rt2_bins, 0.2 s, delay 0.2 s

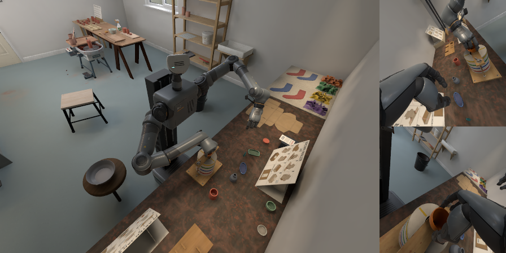R 384 -53 969, -1 -1 -100, -20 98 -1, 39, tips 16 8 123, 27 82 125, 6 45 64, -13 42 57. L 512 220 1097, 1 0 -100, -34 94 0, 11, tips 17 -27 123, 25 -66 125, 6 -44 75, -13 -40 66. Base. Camera 659 -635 1859, -42 55 -72, 77 64 4

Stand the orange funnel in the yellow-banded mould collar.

0 128 128 129 128 128 128 127 128 128 128 128 128 128 128 127 131 128 128 130 128 128 128 128 128 128 225 128 128 128 128 128 128 128 128 128 128 128 128 128 128 128
